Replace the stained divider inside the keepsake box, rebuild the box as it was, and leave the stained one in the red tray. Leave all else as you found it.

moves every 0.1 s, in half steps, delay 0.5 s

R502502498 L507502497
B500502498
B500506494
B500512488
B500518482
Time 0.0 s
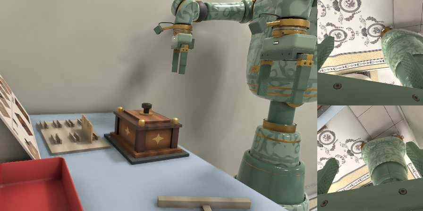C510 R521508464500600500486500599110e543440530 L569515377500600499487501599110e638444353

B501524477
L507504493 B501530471
B501535466
B501539461
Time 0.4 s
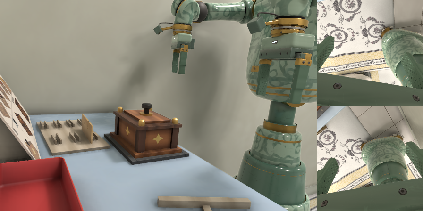C510 R521508464500600499487501599110e544440530 L567514377500600499489501599110e635445350

R503500496 B502543457
B502547453
B502549451
B502551449
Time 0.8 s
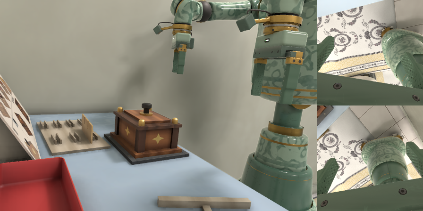C510 R520508462500600499494501600110e547440527 L561515371500600499495501600110e629445343

B503553448
B503554446
B503554447
B502552448
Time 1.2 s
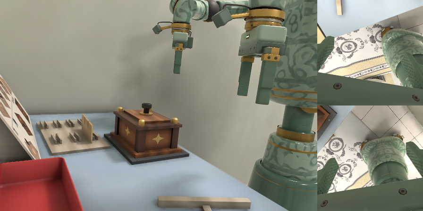C510 R519508458500600499507501600110e553440520 L548515363500600499508501600110e612444327

B502551449
B501550451
L498502512 B502547454
L495500515 B502543457
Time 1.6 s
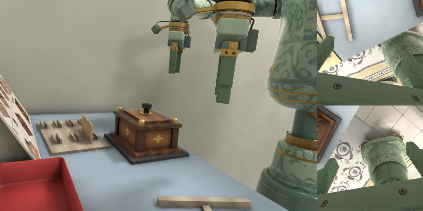C510 R516508454500600499524500597110e561440508 L528515356500600499525501597110e583444307

B502538461
B501533467
B501528472
B501523478
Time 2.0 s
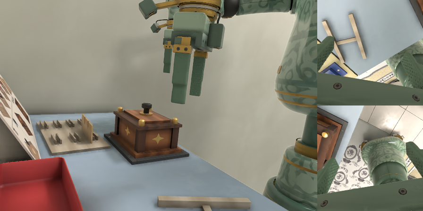C510 R514508450500600500537500593110e566441499 L512515350500600500538500592110e558447297

B501517483
B500511489
hold
hold
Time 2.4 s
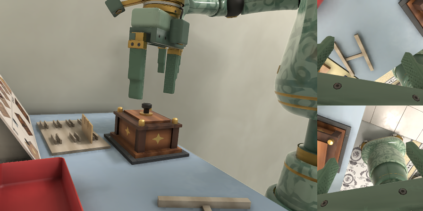C510 R512508448500600500546500589110e569441492 L500515350500600500547500588110e540448292

hold
hold
hold
hold
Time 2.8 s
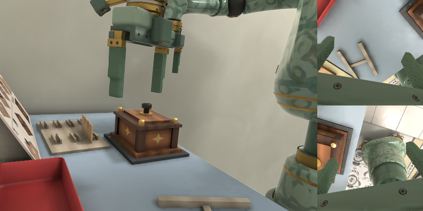C510 R510508448500600500549500587110e569441489 L495515350500600499551501586110e534448290

hold
hold
hold
hold
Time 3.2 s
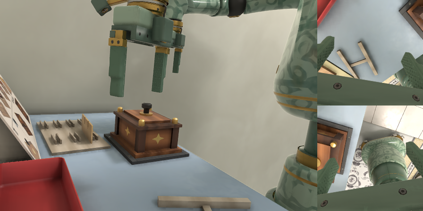C510 R511508448500600500549500587110e569441489 L496515350500600499550501586110e534448290

R500506500 L500506500
R500518500e494492501 L502518500e492496501
R500536500e488496502 L502536500e488502500
R500550500e487508504 L500550500e486514500
R500554500e488518502 L498554500e489524502
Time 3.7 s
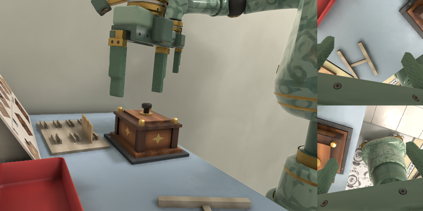C510 R511508448500600500549500587110e569441489 L496515350500600499550501586110e534448290

R502548500e489518502 L500548500e492524501
R502536500e491512505 L502536498e492518501
Re493500503 L502520500e494506499
hold
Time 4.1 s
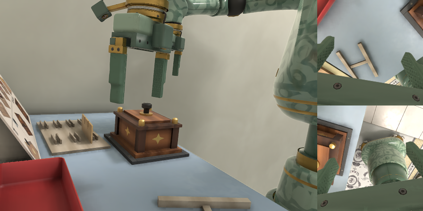C510 R511513448500600500549500587110e567441489 L496520350500600499550501586110e532450291

hold
hold
hold
R500504500
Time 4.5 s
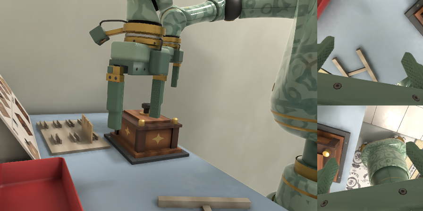C510 R511521448500600500549500587110e566444490 L496528350500600499550501586110e531453291

R503506496498502500500
R506512487490510500500e503504507
R513520472476522498500e509514518
R518528456460538495500e517530531
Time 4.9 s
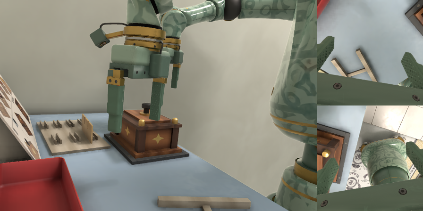C510 R511522448500600500549500587110e565444490 L496529350500600499550501586110e531453291

R520532441447556491500e522546538
R520526430438572485500e531556546
R516516428427586476500e542564552
R506504438420598468500e550570553
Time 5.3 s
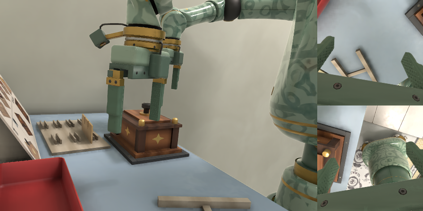C510 R511523446500600495553504584110e566445491 L496529350500600499550501586110e531453291

R495492457418606458500e560572553
R485486479417610450500e567572550
R477486506418608446500e571568547
R474494534422604444500
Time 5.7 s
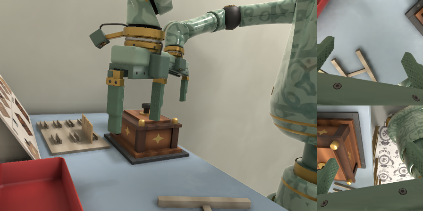C510 R515528434498591458584525548110e572456500 L496529350500600499550501586110e531453291

R477502553430594446500
R482510560441580454500
R488514557454564462500
R495514544466546472500
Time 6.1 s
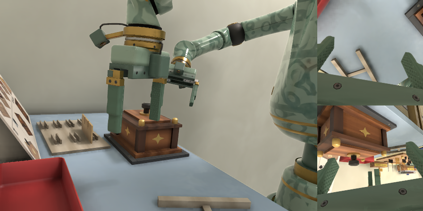C510 R514526426474559423594498467110e584470509 L496529350500600499550501586110e531453291

R497510528478528484500
hold
hold
hold
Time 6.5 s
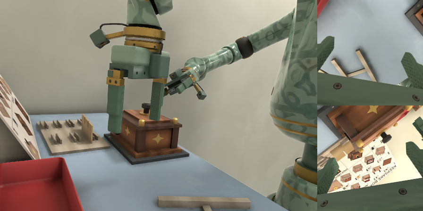C510 R509527437443538427549445432110e597479515 L496529350500600499550501586110e531453291

R500502500
R500502500500500500500
R500502498496504497500
R498500489483512491500
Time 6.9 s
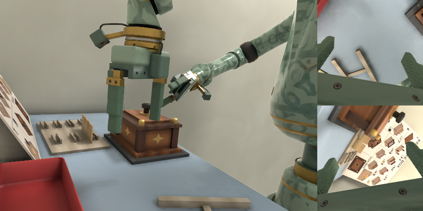C510 R508528442435536433531432434110e600482516 L496529350500600499550501586110e531453291

R495502479467526480500
R494506473451540467500
R499512471436552457500
R505522472422562444500
R515536474414570435500e525558462
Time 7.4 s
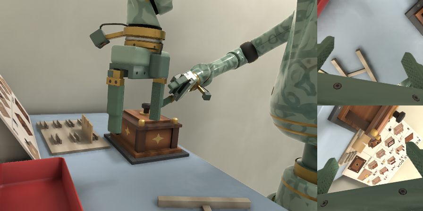C510 R508528442434535434529430434110e600482515 L496529350500600499550501586110e531453291

R528554476411576426500e527558458
R547566475412578422500e532558453
R566576471416576421500e537556451
R579576467424572422500e539552450
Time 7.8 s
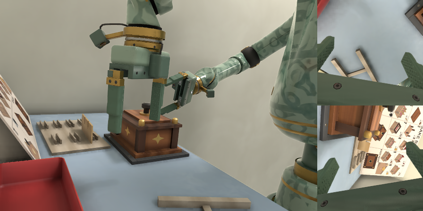C510 R507529437425530441498410457110e602488512 L496529350500600499550501586110e531453291

R587570464435566426500e536546453
R588558462449556432500e533536459
R577544466461544445500e528528464
R559532474472532459500e521518473
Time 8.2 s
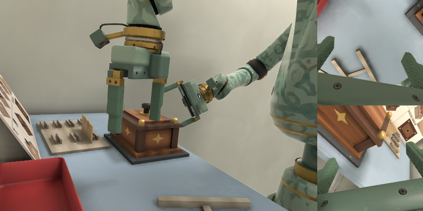C510 R514541431418544464444428540110e610503501 L496529350500600499550501586110e531453291

R539520482484518475500e513512484
R517508493494508489500e505504495
R504504499
hold
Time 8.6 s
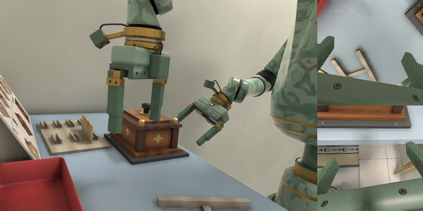C510 R532554424434569473449485585110e617511492 L496529350500600499550501586110e531453291

hold
hold
hold
hold
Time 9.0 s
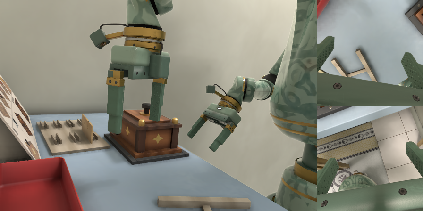C510 R539557421442577472459502591110e619513490 L496529350500600499550501586110e531453291

R502504502
hold
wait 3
L501502504
L504504513502502498500
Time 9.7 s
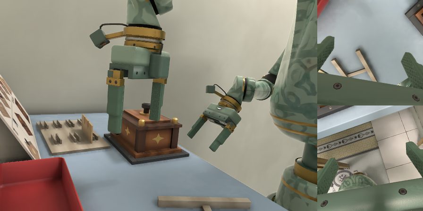C510 R538557421442577473459501591110e619513490 L496529350500600499550501586110e531453291

L506508525507504497500
L508510538509508495500e490522512
L509512552511512494500e483524519
L509510564512514492500e475528526
L512508575513518492500e470530535
L514502586513522494500e464530543
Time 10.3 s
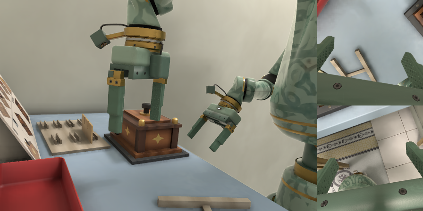C510 R539557421442577473459501591110e619513490 L496529352501600500551499586110e530456291

L515496592511528496500e459524550
R500502500 L515492594509532497500e454516559
L511484593506534499500e451506565
L509480589504536503500e448492570
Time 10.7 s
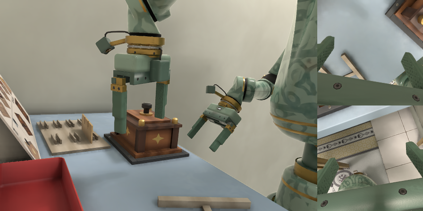C510 R539557421442577473459501591110e619513490 L498531363506600508558490581110e525462297

L507476580501536506500e450480569
L504472570497534508500e452466569
L501470557494532509500e458460566
L497472544492530511500e466454559
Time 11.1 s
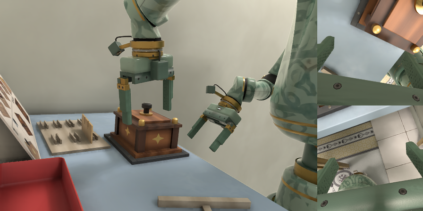C510 R539557421442577473459501591110e619513490 L500530380511599513571483568110e519466305

L492474533492526513500e473454552
L492476525492522513500e479456543
L491480517492516511500e484460532
L492486511493512507500e490470525
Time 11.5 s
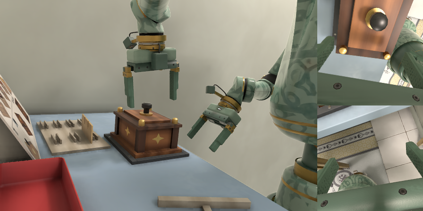C510 R538557421442577473459501591110e619513490 L502525398510599510588486546110e506460324

L495492505495506505500e495484517
L498498502e499494508
Le500498502
hold
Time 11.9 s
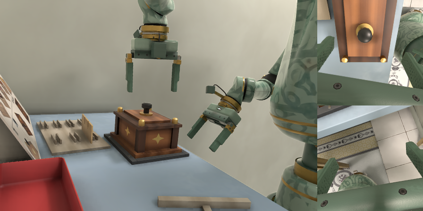C510 R539557421442577473459501591110e619513490 L500520404504600504595495531110e502453331

hold
L498512500500500500460
L498526498500502500460
L494546497502502500460
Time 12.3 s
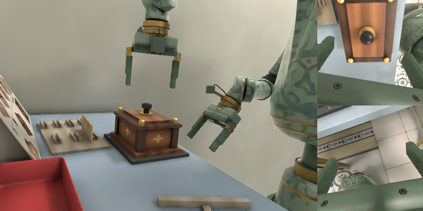C510 R538557421442577473459501591110e619513490 L499517406500600500597500526110e501449335

L492556497502500498478
L494554497
L498544498
L500534500
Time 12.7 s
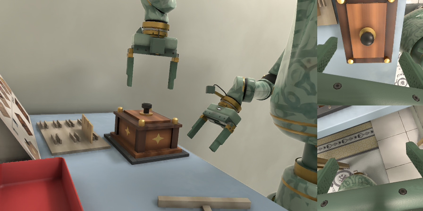C510 R539557421442577473459501591110e619513490 L499520406500600500597500525071e501451335

L500526500
L500516500
hold
hold
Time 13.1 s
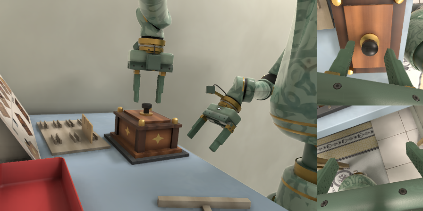C510 R538557421442577473459501591110e619513490 L498530405501600500597499525049e502457335

L502502498500500502473
hold
L500502500500500500500
L500502500
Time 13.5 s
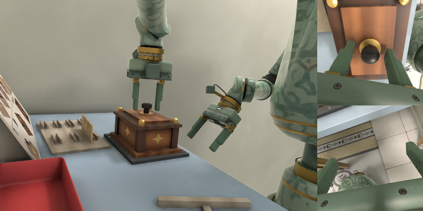C510 R538557421442577473459501591110e619513490 L497533405501600501597499525049e502458336

hold
L502502500500500500494
hold
hold
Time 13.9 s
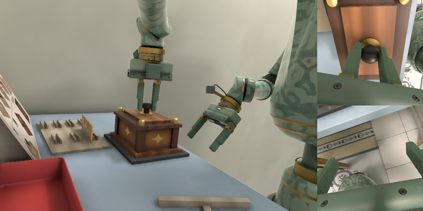C510 R538557421442577473459501591110e619513490 L498533405500600500597500525026e502458336

hold
hold
hold
L502504500
hold
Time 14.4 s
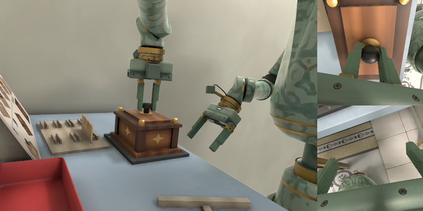C510 R539557421442577473459501591110e619513490 L498533405500600500597500525026e502458336

hold
L500490500
L498476498
L485454491
L467444478
L437462455
L416490431
L420506409
L443512395
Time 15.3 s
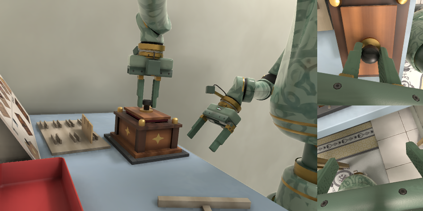C510 R538557421442577473459501591110e619513490 L497529405500600501597500525026e502456334

L471536398
L489566409
L500596439
L501606468
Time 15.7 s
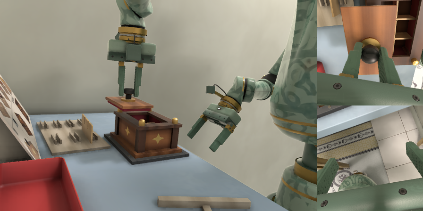C510 R538557421442577473459501591110e619513490 L482524392501600501597499525026e504453325

L502592488e498528514
L501568496
L500544500
L502528502500500500513
